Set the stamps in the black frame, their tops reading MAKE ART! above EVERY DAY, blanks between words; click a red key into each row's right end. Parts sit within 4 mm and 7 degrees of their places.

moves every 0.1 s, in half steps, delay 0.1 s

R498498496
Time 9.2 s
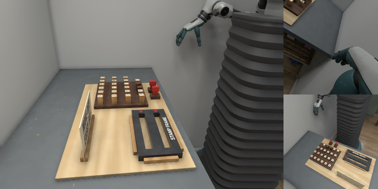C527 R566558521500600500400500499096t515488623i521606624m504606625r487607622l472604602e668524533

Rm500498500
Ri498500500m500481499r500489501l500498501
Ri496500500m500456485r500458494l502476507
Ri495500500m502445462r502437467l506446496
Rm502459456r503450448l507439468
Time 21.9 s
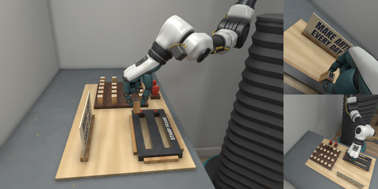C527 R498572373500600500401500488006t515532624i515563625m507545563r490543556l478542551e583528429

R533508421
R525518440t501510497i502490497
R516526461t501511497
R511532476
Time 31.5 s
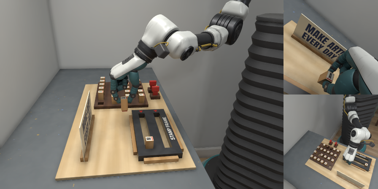C527 R489571377500600500401500488006t515532624i516562625m507545563r490542556l478541551e577525431

R561504425
R551512440
R538524458
R525530473498500499500
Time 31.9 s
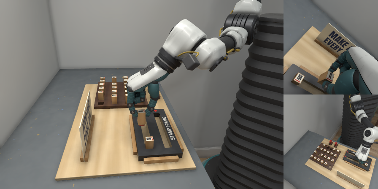C527 R502573361500600500401500488007t515532624i516562625m507545563r490543556l478541551e584523420

R513532487
R509526494
R505514496
hold
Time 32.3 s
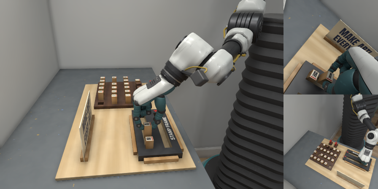C527 R505580357501600500401501488007t515532624i516562625m507545563r490543556l478541551e585522418

hold
hold
R504500501499502504500
R506504499498502506500
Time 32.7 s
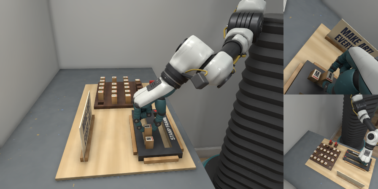C527 R505581357500600500401500488007t515532624i516562625m507545563r490543556l478541551e585522418

R507512500499502504500
R504516501
R502518501
R500514500
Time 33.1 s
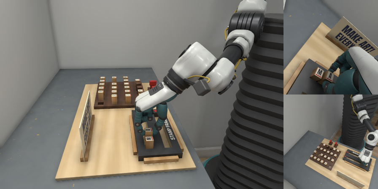C527 R505584357497600499401497489007t515532624i516562625m507545563r490543556l478541551e586522418

R501510498
R503504495
hold
R504498498
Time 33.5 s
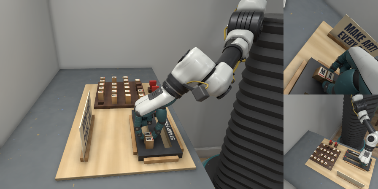C527 R505587356498600499401497489007t515532624i516562625m507545563r490543556l478541551e585521417

R503498499
hold
hold
hold
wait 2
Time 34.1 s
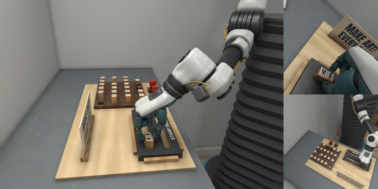C527 R505587356497600499401497489007t515532624i516562625m507545563r490543556l478541551e585521416

R503498499
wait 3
Rt501505499i501495499
Rt501500500i500499500
Rt500498500i500502500
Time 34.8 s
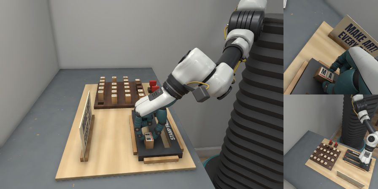C527 R505587356497600499401497489007t515531624i516562625m507545563r490543556l478541551e585521416

Rt500496500i500504500
Rt500496500i500504500
Rm500500501r500500501l500500501
Rt500498500i500502500m500499505r500500503l500499503
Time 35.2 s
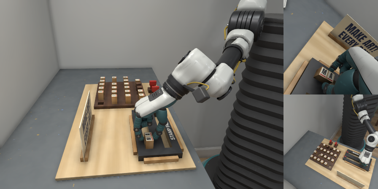C527 R505587356498600499401498489012t515528624i516566625m507545563r490543556l478541551e585521416

Rm500500506r500499504l501497504
R502490501t500499500i500502500m499500506r500498507l500499504
R502480501i499501500m499500506r500499504l501500502
R501468503m500499504r500501503l501500502
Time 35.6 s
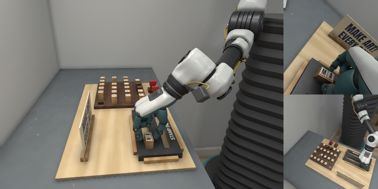C527 R505587356497600499401497489015t515526624i516568625m507545569r490541560l478539555e585521416

R501458506t500499500m500499504r500500502l501500502
R495460518m500500502r500499503
R488472536l500500502
R477486559
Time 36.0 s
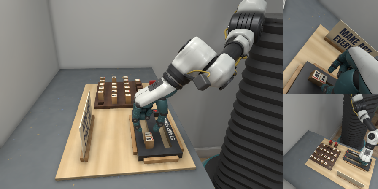C527 R505580357497600499401497489016t515525624i515569625m506543574r490541564l479540557e586523418

R469490580l500500502
R464494594
R463496596
R463496596501500498500
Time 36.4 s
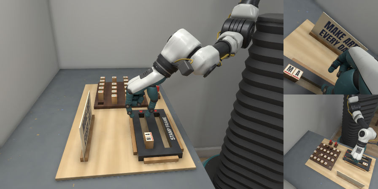C527 R498578373497600499401497489016t515525624i515569625m506544574r490540566l478540559e584529430

R463496596
R464496594
R464496594500498500500
R464496594
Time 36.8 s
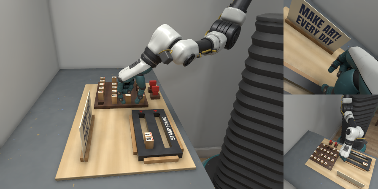C527 R490578393498600500401498489016t515525624i515569625m506544574r490540566l478540559e579532446

R463496596501500498500
R463496596
R464496594
R463496596
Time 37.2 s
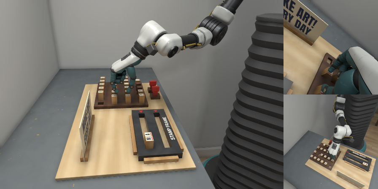C527 R482578413499600500401499488016t515525624i515569625m506544574r490540566l478540559e573531463

R463496596501500498500
R466496588
R474500572
R481502550
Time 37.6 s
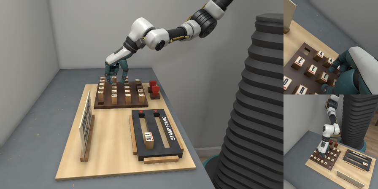C527 R475578433500600500401500488016t515525624i515569625m506544574r490540566l478540559e567525479

R490504529
R496502514
hold
hold
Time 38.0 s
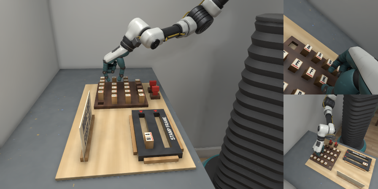C527 R472579440500600500401500488016t515525624i515569625m506544574r490540566l478540559e566523484

R503498499
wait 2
R503504499
R504514498500498500500
R502522497
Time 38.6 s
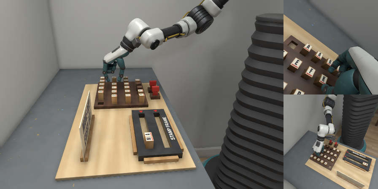C527 R472580440500600500401500488016t515525624i515569625m506544574r490540566l478540559e566523484

R501526498
R503522499
R503514499
R501506498
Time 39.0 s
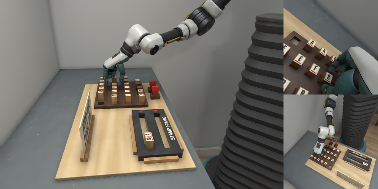C527 R472586440500600500401500487016t515525624i515569625m506544574r490540566l478540559e567524481

hold
R503496499
hold
Rt500504500i500495500
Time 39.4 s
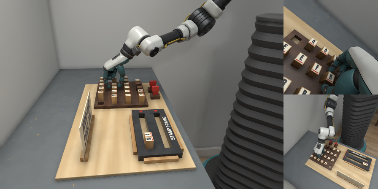C527 R472587440500600500401500487016t515525624i515569625m506544574r490540566l478540559e567525480

hold
Ri500495500
Rt500503500i500496500
Rt500503500
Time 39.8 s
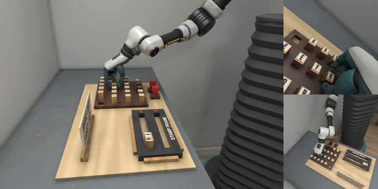C527 R472587440500600500401500487010t515528624i515564625m506544574r490540566l478540559e567525480

hold
Ri501496499
Rt500506498i501491497m500500497r500500498l501500498
R501494498t501510497i502488496r500500497
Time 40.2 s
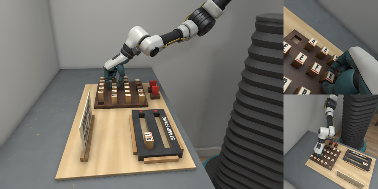C527 R472587440500600500401500487008t515530624i515563626m506544574r490540566l478540559e567525480

R501484498i502490497m500500497l501500497
R503470499t501511497m500500497r500500497
R502454501i501490497m500500497r500500497l501500498
R504442498m500500497l500500498
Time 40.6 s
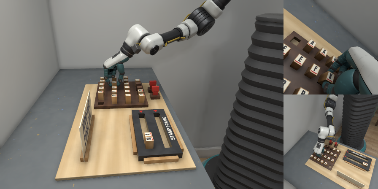C527 R472584440500600500401500487007t515531624i516561625m506544570r490540563l479540556e567524482

R506442492m500500497r500500497l500500498
R510454481
R518468459m500500497r500501497l500501498
R527480437
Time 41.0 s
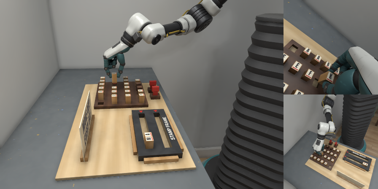C527 R472574439500600500401500487007t515531624i516561625m506544567r490540559l479540554e565522486

R536490421m500500497r500501498l500501498
R541496409
R541498405
R542498403m500501499r500501499l500501499
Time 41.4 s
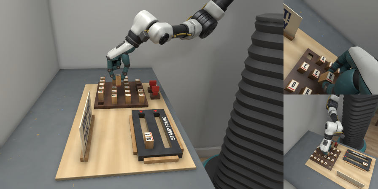C527 R479572423500600500401500487007t515531624i515561625m507544564r490541557l478541552e569527474

R541498405
R541498405
R541496405r499502499
R543496406
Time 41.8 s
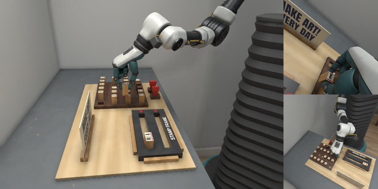C527 R487572403500600500401500487007t515531624i515561625m507545563r490542556l478542551e575532455

R542496408
R542498408
R543498406
R542498408
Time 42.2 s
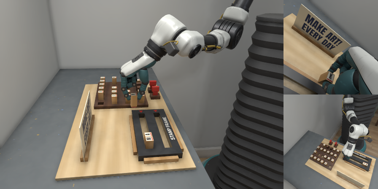C527 R495572383500600500401500487007t515531624i515561625m507545563r489543556l478542551e581531438

R537502419
R530510433
R523524455
R514532471
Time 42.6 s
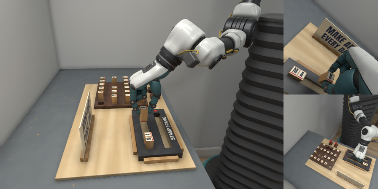C527 R502573366500600501401500487007t515531624i515561625m507545563r489543556l478542551e585526424

R509532487
R506524492
R504512498
hold
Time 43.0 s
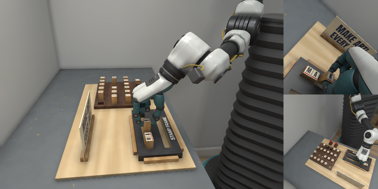C527 R504580362500600500401500487007t515531624i515561625m507545563r489543556l478542551e586524421

R503498502
hold
hold
R503498499498502499500
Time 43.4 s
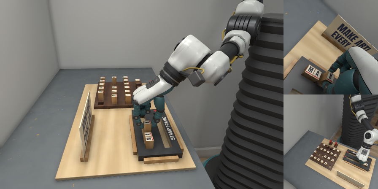C527 R504581362500600500401500487007t515531624i515561625m507545563r489543556l478542551e586525421

R504504498498506499500
R503510499
R503516499
R502518501
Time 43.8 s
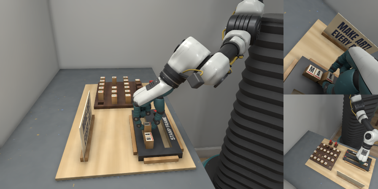C527 R505583361501600499401501490007t515531624i515561625m507545563r489543556l478542551e586524420

R503516499
R504510498
R503502495
R503498495
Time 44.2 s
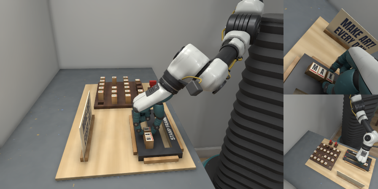C527 R505587361501600500401501490007t515531624i515561625m507545563r489543556l478542551e585523420

R502498497
hold
Rt502511497
hold
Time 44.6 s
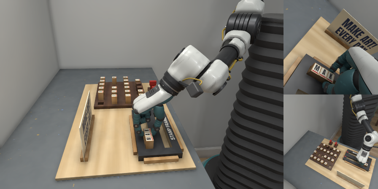C527 R505587360501600499401501490007t515531624i515561625m507545563r489543556l478542551e585523419

hold
Rt501505499i501495499
Rt499500500i500499500
Rt500498500i500502500
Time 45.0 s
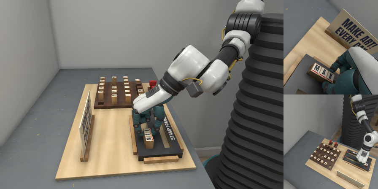C527 R505587360501600499401501490007t516531624i515561625m507545563r489543556l478542551e585523419

Rt500496500i500504500
Rt500496500i500504500
Ri500504500m500500501
Rt500499500i500503500m500499505r500499502l500500503
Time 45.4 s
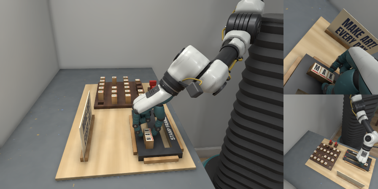C527 R505587360501600499401501490013t515527624i516565625m507545563r489543556l478542551e585523419

Rt500499500i500503500m500499506r500498506l501498505
R503490499m500500506r500498504l501497506
R503478499m500500503r500498506l501499503
R502466501m500500502r500499505l500500502
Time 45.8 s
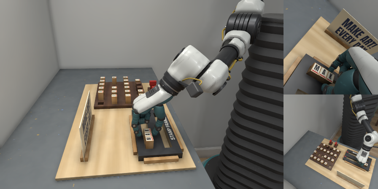C527 R505587360501600500401501490016t515525624i516569625m507544569r490541560l478540556e585523419

R500458507m500500502l500500502
R492460519
R481472536m500500502r500500501
R470484557m500500502l501500501
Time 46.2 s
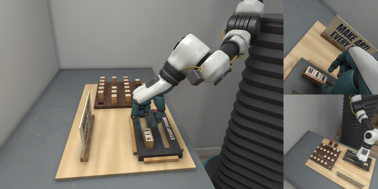C527 R504580362501600499401501490016t515525624i516569625m507544571r490540565l478540558e585524421

R459492576500498500500
R450496589m500500502
R448496593
R449496591
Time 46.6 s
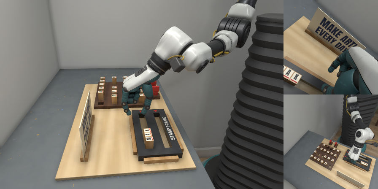C527 R495578377501600499401501489016t515525624i516569625m507544573r490540566l479540559e581528432

R451496592502498501500
R451496592
R451496592
R455496583
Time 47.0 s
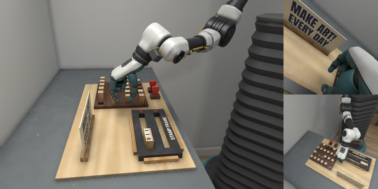C527 R484578396500600500401500488016t515525624i516569625m507544574r490540566l479540559e574530446

R464498569
R475500548
R486504529
R494504513
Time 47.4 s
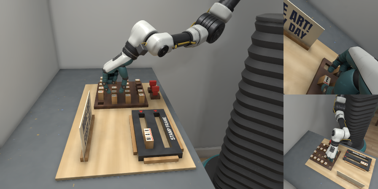C527 R476579411500600500401500488016t515525624i516569625m507544574r490540566l479540559e569528457

hold
hold
hold
hold
R503504499
